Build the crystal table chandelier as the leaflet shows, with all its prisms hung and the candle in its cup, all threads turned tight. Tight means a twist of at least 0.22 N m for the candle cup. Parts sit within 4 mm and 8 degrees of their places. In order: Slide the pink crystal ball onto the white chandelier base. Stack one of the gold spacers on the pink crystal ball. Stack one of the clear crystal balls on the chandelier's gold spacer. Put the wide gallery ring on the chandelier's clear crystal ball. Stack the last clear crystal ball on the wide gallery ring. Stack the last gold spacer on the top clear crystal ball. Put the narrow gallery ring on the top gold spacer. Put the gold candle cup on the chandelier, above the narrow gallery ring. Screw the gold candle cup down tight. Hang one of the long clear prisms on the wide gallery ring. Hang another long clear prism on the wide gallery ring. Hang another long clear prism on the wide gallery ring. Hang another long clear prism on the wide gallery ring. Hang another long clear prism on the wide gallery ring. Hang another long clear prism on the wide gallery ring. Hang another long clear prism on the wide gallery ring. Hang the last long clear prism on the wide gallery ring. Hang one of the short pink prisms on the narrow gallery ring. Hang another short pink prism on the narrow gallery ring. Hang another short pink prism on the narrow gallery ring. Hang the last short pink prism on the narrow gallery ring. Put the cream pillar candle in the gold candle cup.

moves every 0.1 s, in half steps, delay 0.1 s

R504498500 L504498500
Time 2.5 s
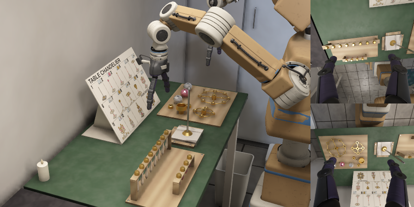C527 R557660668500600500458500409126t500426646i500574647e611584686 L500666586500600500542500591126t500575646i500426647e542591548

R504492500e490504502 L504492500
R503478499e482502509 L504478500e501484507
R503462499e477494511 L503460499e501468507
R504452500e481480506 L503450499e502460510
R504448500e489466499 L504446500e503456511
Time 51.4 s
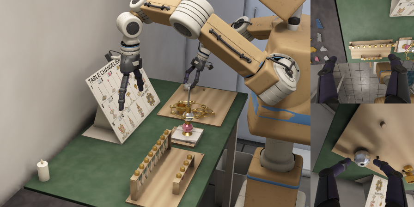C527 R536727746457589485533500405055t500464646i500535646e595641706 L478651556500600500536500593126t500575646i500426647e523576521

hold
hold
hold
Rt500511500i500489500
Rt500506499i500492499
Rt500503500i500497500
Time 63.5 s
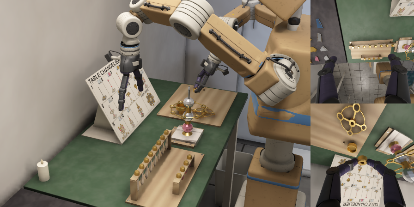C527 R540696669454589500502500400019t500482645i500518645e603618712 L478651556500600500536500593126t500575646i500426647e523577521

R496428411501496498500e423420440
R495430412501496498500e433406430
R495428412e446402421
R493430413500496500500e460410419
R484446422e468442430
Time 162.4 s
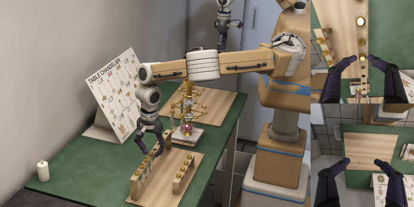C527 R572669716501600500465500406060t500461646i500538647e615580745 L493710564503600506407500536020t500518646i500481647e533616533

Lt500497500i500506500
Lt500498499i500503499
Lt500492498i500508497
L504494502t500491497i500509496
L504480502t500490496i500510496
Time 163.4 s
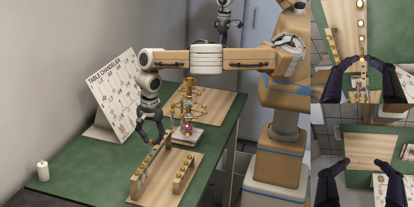C527 R572669716501600500465500406060t500461646i500538647e615580745 L493695564502600507407500536013t500514646i500485646e535610532

L517416515498492499500t500487495i500519492e510444512
L530436533498482499500e510454512
L550458557501468498500t500486494i500521491e506470510
L565472576501458498500t500485493i500522490e504472513
L573480585501452498500t500484493i500523489e500476522
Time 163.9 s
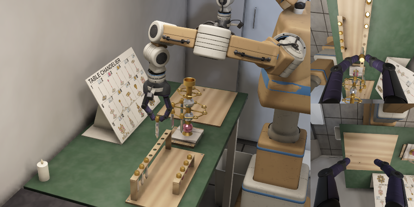C527 R572669716501600500465500406060t500461646i500538647e615580745 L502677575501600507401499515012t500514646i500485646e539595532

L575484586501450498500t500483492i500524488e493482532
L576488588501450498500i500525488e492476543
L576494588501450498500t500482492i500527487e490476555
L576502588501450498500
L574506587501450498500t500480490i500529485
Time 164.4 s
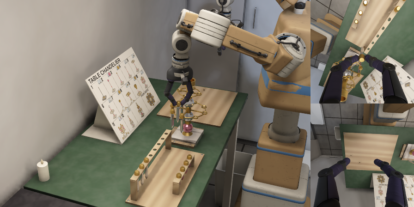C527 R572669716501600500465500406060t500461646i500538647e615580744 L519675596498600506404499474012t500513646i500485646e538590541

L572510584501452498500
L566512577503456499500
L553508559503466499500
L538504540501476498500
L520500519501488498500
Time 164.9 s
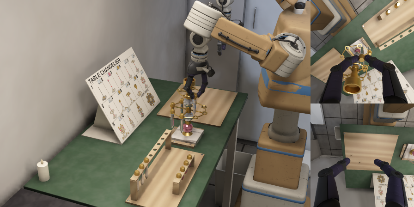C527 R572669716500600500465500406060t500461646i500538647e615580744 L536678616495600505421499439012t500513646i500485646e534589563

hold
hold
hold
hold
hold
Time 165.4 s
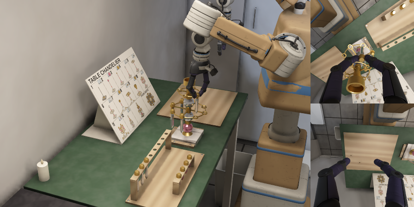C527 R572669716500600500465500406060t500461646i500538647e615580744 L537678617496600505422500437012t500513646i500485646e534589563

L502500496
Le501496498
L502498496
hold
hold
L500508496503500499500
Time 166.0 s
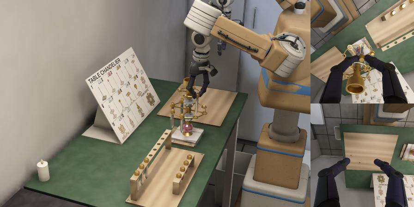C527 R572669716500600500465500406060t500461646i500538647e615580745 L536678616496600505422500437012t500513646i500485646e534589563

L496520494
L498526495
L502530496
L503540499
L503550499
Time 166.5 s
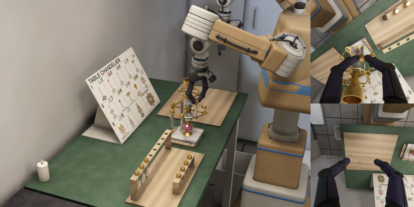C527 R572669716500600500465500406060t500461646i500538647e615580745 L536685616496600506422501437012t500513646i500485646e532593562

L501554498502500501500
L501552498
L504540497
L504524500t500485494i500522490
L504510500t500495498i500508497
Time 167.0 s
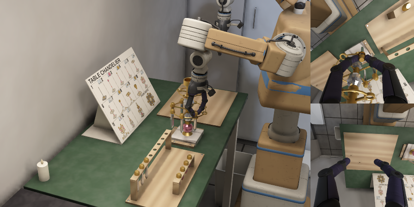C527 R572669716500600500465500406060t500461646i500538647e615580745 L536698616496600507422501437012t500513646i500485646e529602565

Lt500501500i500499500
Lt500503500i500497500
L501498498t500504500i500495500
Lt500507500i500493500
Li500493500
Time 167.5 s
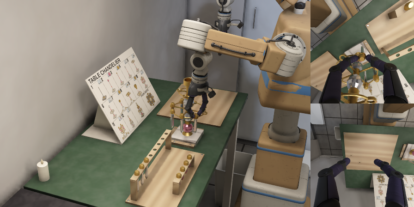C527 R572669716500600500465500406060t500461646i500538647e615580745 L536699616496600507422501437020t500518646i500482646e528604565

Li500494501
Lt500501500i500495501
hold
hold
L503482499
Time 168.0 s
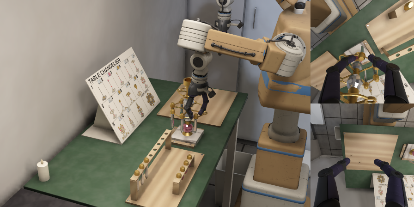C527 R572669716500600500465500406060t500461646i500538647e615580745 L536699616496600507422501437031t500523646i500475647e528604565

L500466496i500499501e506474492
L493462483500506500500i500503500e509470478
L481468468500514500500
L463478445498526499500
L446488425498536499500i500502500
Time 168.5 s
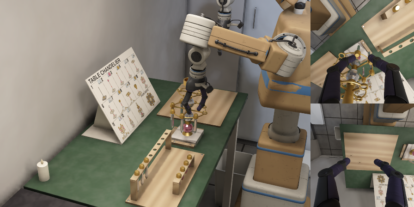C527 R572669716500600500465500406060t500461646i500538647e615580745 L531691609497600507416501446030t500523646i500477647e531598556

L437496416500542500500
L436502414499542502500
L436510411499544502500e516510438
L436516414499544502500e514512451
L435520415499542502500e509528455
